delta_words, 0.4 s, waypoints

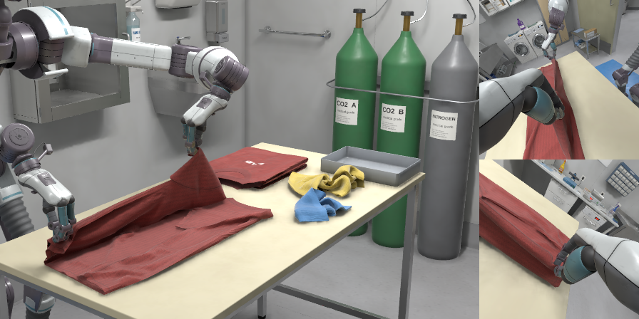R -456 682 1593, 0 100 0, 81 0 -59, 0, tips 22 54 151, 30 72 154, 5 68 153. L -141 564 1963, -15 98 12, 56 -2 82, 0, tips 20 -49 153, 26 -61 154, 5 -62 155. Base. Camera 764, 0 29 96, 100 0 0

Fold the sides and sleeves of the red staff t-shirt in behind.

R right 0t502517492i499483493m501494497 L left 17 down 14 away 12 tipleft 1 open 1t505473489i503517493m502511495
